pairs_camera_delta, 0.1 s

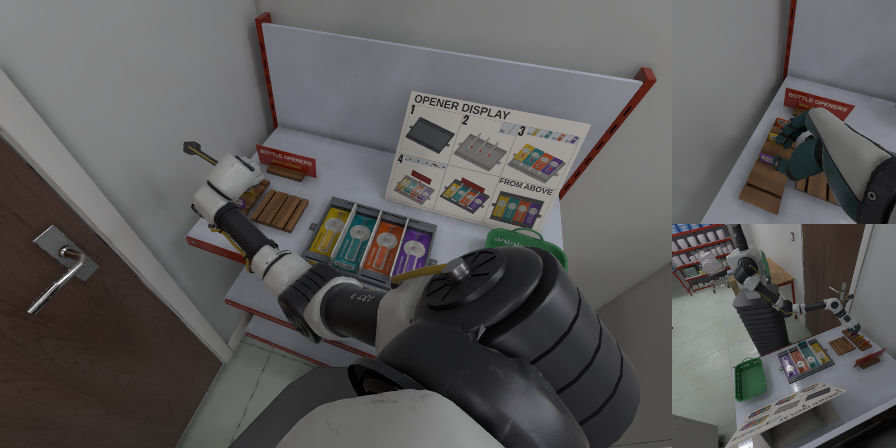R -270 -101 842, -46 40 79, 36 -73 58, 18, tips 15 30 124, 24 64 126, 6 63 125, -10 40 66, -21 39 59. Base. Head -46 51. Camera 1543, 0 -63 -78

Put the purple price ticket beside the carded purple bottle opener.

position x=+0 y=+2 z=+4 grip=-1 thumb thumb_x=+0 thumb_y=+0 thumb_z=+0 index index_x=+0 index_y=+0 index_z=+0 middle middle_x=+0 middle_y=+0 middle_z=+0 ring ring_x=+0 ring_y=+0 ring_z=-1 little little_x=+0 little_y=+0 little_z=+0
